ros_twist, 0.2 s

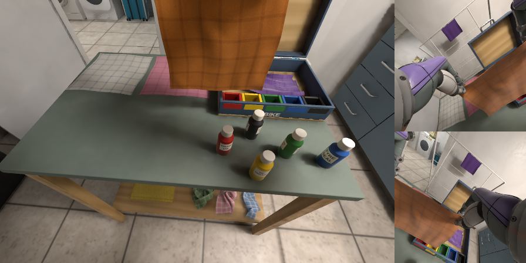R 571 -97 352, 21 1 -98, 98 5 21, 0, tips 14 36 125, 20 50 125, 3 50 127, -12 47 122. L 570 99 352, 21 -2 -98, -98 5 -21, 0, tips 14 -36 126, 20 -49 125, 4 -49 127, -13 -47 122. Base. Head 5 52. Camera 190 7 393, 61 5 -79, 9 -100 0

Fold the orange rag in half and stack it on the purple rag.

right_twist: {linear: {x: 0.000, y: 0.000, z: 0.000}, angular: {x: 0.00, y: 0.00, z: 0.00}}
right_gripper: {position: 0.000}
right_thumb: {thumb_x: 0.000, thumb_y: 0.000, thumb_z: 0.000}
right_index: {index_x: 0.000, index_y: 0.000, index_z: 0.000}
right_middle: {middle_x: 0.000, middle_y: 0.000, middle_z: 0.000}
right_ring: {ring_x: 0.000, ring_y: 0.000, ring_z: 0.000}
left_twist: {linear: {x: 0.000, y: 0.000, z: 0.000}, angular: {x: 0.00, y: 0.00, z: 0.00}}
left_gripper: {position: 0.000}
left_thumb: {thumb_x: 0.000, thumb_y: 0.000, thumb_z: 0.000}
left_index: {index_x: 0.000, index_y: 0.000, index_z: 0.000}
left_middle: {middle_x: 0.000, middle_y: 0.000, middle_z: 0.000}
left_ring: {ring_x: 0.000, ring_y: 0.000, ring_z: 0.000}
cmd_vel: {linear: {x: 0.065, y: -0.158}, angular: {z: 0.00}}
head: {pan: 0.00, tilt: 0.00}
